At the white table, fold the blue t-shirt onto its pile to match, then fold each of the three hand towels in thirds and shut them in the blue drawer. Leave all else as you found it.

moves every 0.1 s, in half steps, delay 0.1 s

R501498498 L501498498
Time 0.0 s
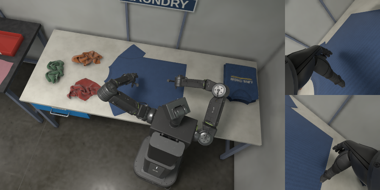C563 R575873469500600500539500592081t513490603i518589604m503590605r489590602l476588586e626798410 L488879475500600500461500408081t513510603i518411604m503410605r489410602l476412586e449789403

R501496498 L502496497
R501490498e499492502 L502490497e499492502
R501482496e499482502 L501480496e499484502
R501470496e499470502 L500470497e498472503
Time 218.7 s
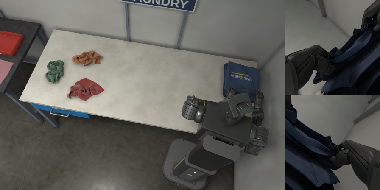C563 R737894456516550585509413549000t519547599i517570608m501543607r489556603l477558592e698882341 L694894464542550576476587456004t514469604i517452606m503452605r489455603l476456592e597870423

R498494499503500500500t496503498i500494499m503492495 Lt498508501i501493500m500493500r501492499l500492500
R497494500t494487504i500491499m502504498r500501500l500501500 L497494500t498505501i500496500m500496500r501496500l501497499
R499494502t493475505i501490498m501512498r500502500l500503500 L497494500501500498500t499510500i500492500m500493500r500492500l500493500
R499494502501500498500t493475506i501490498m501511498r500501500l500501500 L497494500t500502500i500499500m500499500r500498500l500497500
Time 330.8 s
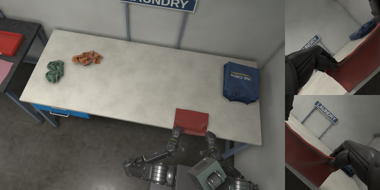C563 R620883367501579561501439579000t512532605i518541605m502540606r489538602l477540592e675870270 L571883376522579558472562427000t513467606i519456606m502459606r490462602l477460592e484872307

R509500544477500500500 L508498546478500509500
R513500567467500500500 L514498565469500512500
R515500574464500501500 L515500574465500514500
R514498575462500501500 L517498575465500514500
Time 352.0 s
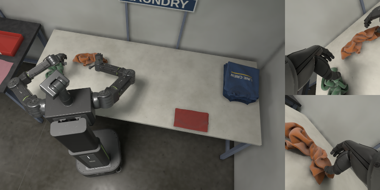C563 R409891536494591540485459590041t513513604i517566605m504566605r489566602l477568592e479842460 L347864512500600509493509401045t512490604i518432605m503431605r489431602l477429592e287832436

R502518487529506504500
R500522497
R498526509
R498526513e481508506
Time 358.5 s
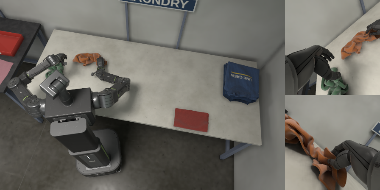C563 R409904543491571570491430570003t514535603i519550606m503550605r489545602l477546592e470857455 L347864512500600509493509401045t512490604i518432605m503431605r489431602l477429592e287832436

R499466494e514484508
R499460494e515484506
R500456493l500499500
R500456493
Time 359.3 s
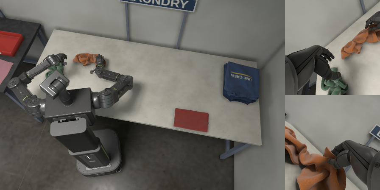C563 R409892541491573568490432572003t515535603i519550606m503550605r489543602l477544592e476852456 L347864512500600509493509401045t512490604i518432605m503431605r489431602l477429592e287832436

R505402454465492494500e548422516
R505402454463492492500i497482493e544420515
R505402454462492494500
R505402454462492494500m501491496
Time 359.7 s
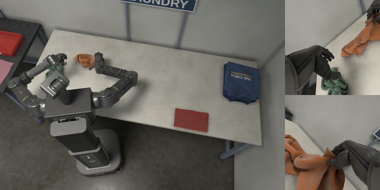C563 R410876533492585551485448584003t513534603i516550606m503549605r489543602l477544592e486837459 L347864512500600509493509401045t512490604i518432605m503431605r489431602l477429592e287832436

R505402454462492494500
R505402454463492492500t504525487
R505402454463492492500r500499500
R505404454462492494500e505430514
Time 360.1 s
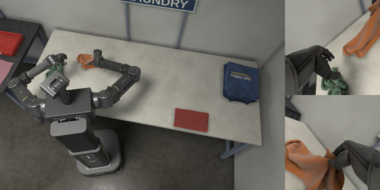C563 R411863527493593535481464591003t513534603i514549606m504549605r489543602l477544592e489829460 L347864512500600509493509401045t512490604i518432605m503431605r489431602l477429592e287832436

R503420462469492494500e502442511
R502448474478496496500m500492497e498462509
Re498478506
hold
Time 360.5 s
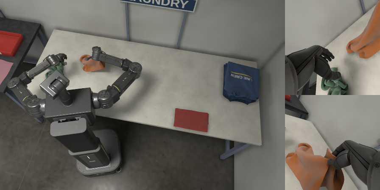C563 R412851520496598519476481595003t513533604i514549605m504548604r489542602l477544592e490819461 L347864512500600509493509401045t512490604i518432605m503431605r489431602l477429592e287832436

Rt503526486i502483493l500499500
Rm501492497
hold
hold
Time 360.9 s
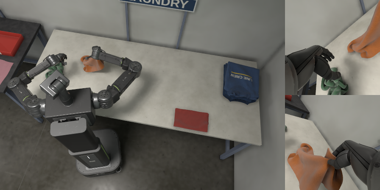C563 R412850520496599517476483596002t513533604i513549605m503548605r489542602l477544592e490818462 L347864512500600509493509401045t512490604i518432605m503431605r489431602l477429592e287832436

hold
hold
hold
hold
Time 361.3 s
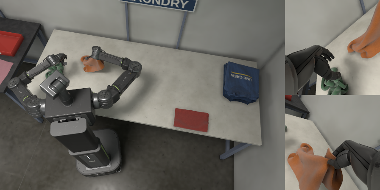C563 R412850520496599517476483596002t513533604i513548605m504548605r489542602l477543592e490818462 L347864512500600509493509401045t512490604i518432605m503431605r489431602l477429592e287832436

hold
hold
hold
hold
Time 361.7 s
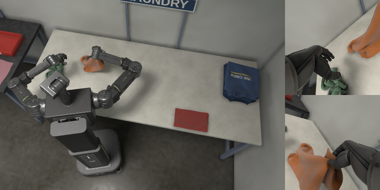C563 R412850520496599517476483596002t513533604i514548605m504548605r489542602l477543592e490818462 L347864512500600509493509401045t512490604i518432605m503431605r489431602l477429592e287832436

hold
hold
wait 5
R500494497 L498498496503502500500
R495472494498498499500e495476506 L489496482510508497500t501501500l500499500
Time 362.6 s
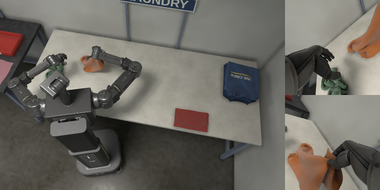C563 R412850520496599517476483596002t513533604i514549605m504548605r489542602l477543592e490818462 L347864512500600509493509401045t512490604i518432605m503431605r489431602l477429592e287832436

R488444489e496446509 L478492466519516494500i500499500m500499500r500499500
R482424484496496499500 L467490453526524492500
R480412480494498498500e487412510 L465488446529528492500t500501500i500499500
R480410480494498498500e485404506 L463488445529528492500
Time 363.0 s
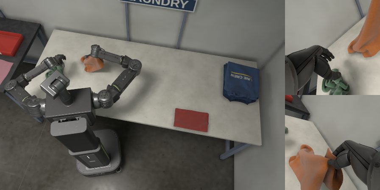C563 R411843519496599516475484596002t513533604i514548605m504548605r489542602l477543592e489812463 L345863509503599517487517402047t513490604i518431605m503431605r489430602l477428592e282832430

R482410484494498498500e484394501 L465488446529528492500t500501500i500499500m500499500r500499500l500499500
R482410484494498498500t503527486e482402497 L465490446530528490500
R482410484493496500500e479402492 L465490446530530490500t500501500i500499500
R483410482493496500500i503483493e477406488 L465490446530530490500
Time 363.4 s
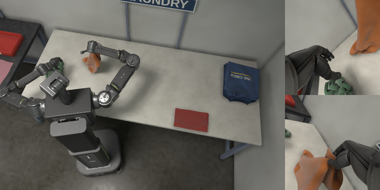C563 R407829516497599512474487596002t513533604i514548605m504548605r489542602l477543592e487797463 L339861501511594532473533410048t513491604i518430605m503430605r489429602l477428592e272830415

R482410481494496498500e476406482 L465490446530528490500t500501500i500499500m500499500r500499500l500499500
R484406478e475406476 L477492450530528487500
R484402475t502527486e476408472 L491494451528528483500t500501500i500499500m500499500
R486398472498498499500e476410465 L503494452527528480500
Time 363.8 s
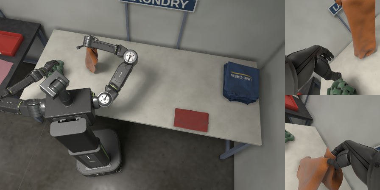C563 R404815514498600509472491595002t515533604i518548606m504548605r489542602l477543592e483782461 L334860493522587545462550422050t513492604i518429605m503429605r489429602l477426592e266826400

R487398470r500499500e476412459 L509496452527530478500t500501500i500499500m500499500r500499500l500499500
R487398470500498500500e475414454 L510496453527530478500t500501500
R487398470500498500500e473418450 L510498453527530478500t500501500i500499500m500499500r500499500
R487398470e471422448 L510500453527530478500t500501500m500499500
